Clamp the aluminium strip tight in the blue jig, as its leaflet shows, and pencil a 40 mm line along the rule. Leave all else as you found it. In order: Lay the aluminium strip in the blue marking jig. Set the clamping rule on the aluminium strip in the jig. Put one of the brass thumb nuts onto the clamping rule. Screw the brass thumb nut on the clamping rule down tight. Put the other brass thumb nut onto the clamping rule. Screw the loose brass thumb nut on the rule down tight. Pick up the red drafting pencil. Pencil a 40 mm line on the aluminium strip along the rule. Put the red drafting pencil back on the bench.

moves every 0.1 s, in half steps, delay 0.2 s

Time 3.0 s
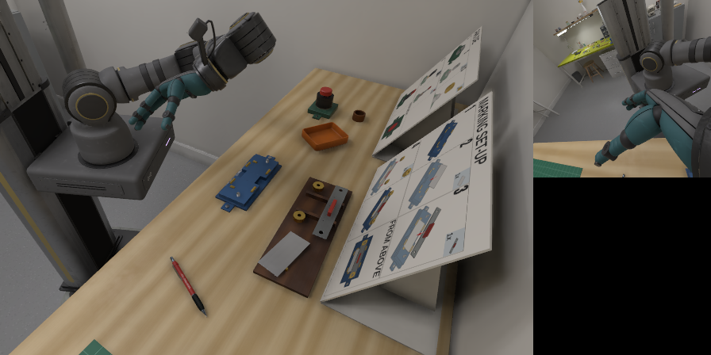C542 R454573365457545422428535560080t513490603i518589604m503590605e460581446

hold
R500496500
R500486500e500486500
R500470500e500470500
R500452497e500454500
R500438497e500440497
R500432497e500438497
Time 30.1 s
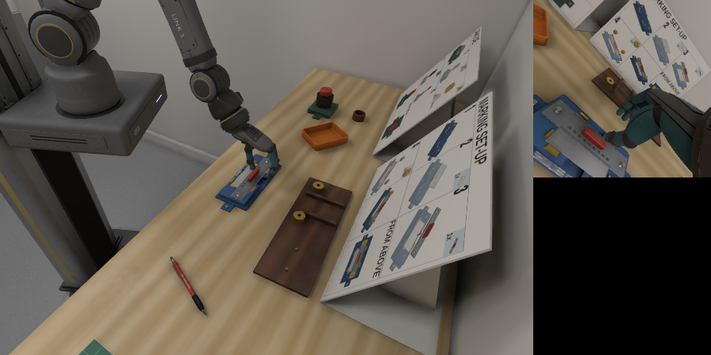C542 R503618388506600497587493452034t513516605i518563606m503563605e440507420

R583502395507492514500
R566502415507494514500
R542500444
hold
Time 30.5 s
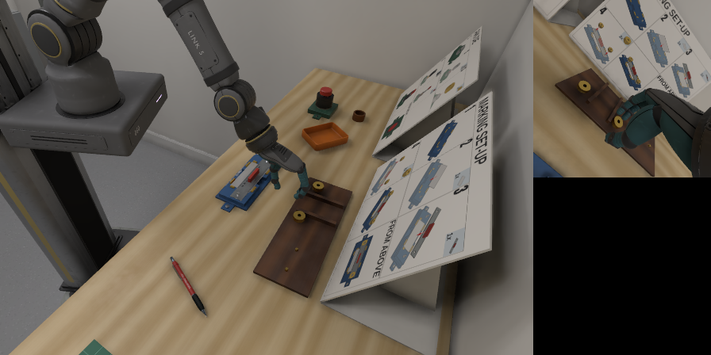C542 R517618372504600498589495455035t513515605i518564606m503563605e444513405

R509498486
R502500494
R501500498500500500500
hold
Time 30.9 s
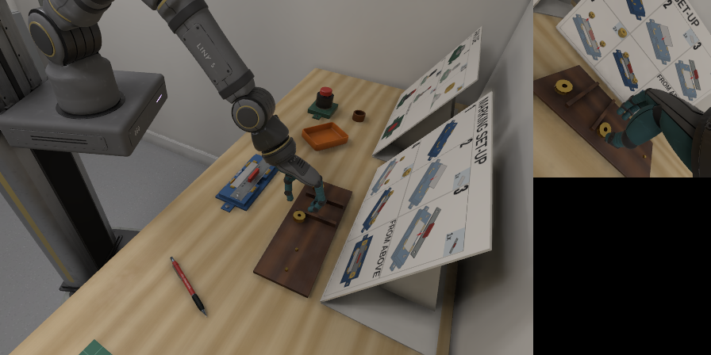C542 R522618365500600500590500457035t513515605i518564606m503563605e445518397

hold
R500518500
R500538500
R500548500
R500548500
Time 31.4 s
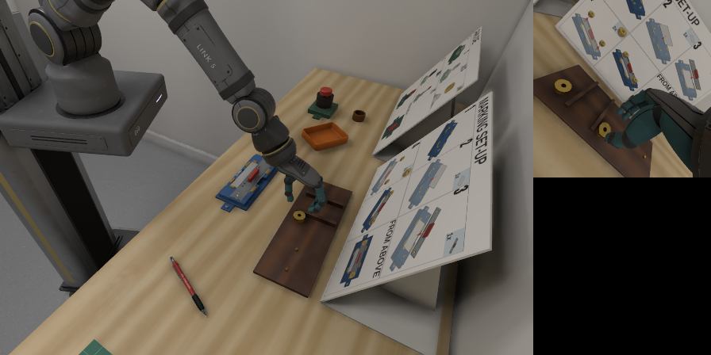C542 R522619364500600500590500457035t513515605i518564606m503563605e445519397

R500542500
R498536499
R500524500
R500514500
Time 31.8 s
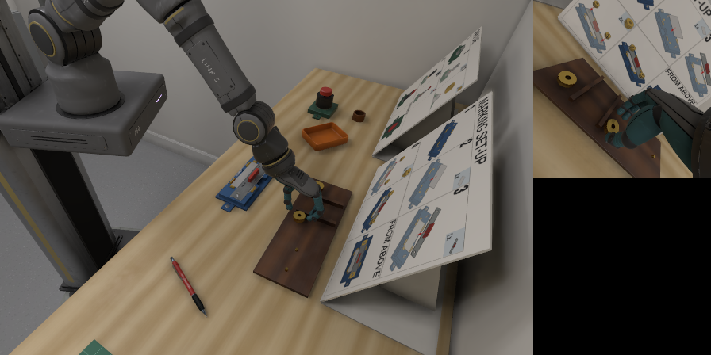C542 R522626364500600500590500457035t513515605i518564606m503563605e448523397

hold
Rt500504500i500496500m500497500
Rt500506500i500494500m500495500
Rt500506500i500494500m500495500
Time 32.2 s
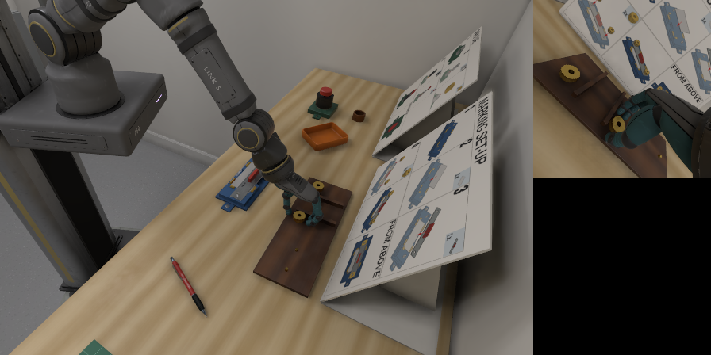C542 R522628364500600500590500457035t513515605i518564606m503563605e449524396

Rt500505500i500493500m500495500
Rt500505500i500493500m500495500
Rt500505500i500493500m500495500
Rt500500499i500498500m500494500
